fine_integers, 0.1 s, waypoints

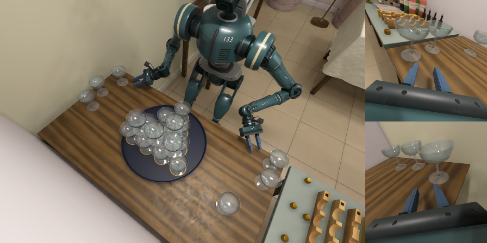R 361 -400 46, 59 -72 -37, -77 -63 -1, 37. L 358 437 45, 64 67 -37, 73 -69 0, 38. Base. Camera 903 290 937, -45 -26 -86, -55 84 3
36132,-39978,4604,20472,-9788,13953,3748,35794,43652,4535,-21003,-9068,-14257,3813,0,0,0

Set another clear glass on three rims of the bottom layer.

34874,-41275,4404,19249,-11137,13133,3748,34425,45745,4428,-19820,-10315,-13514,3813,-20,-3,0
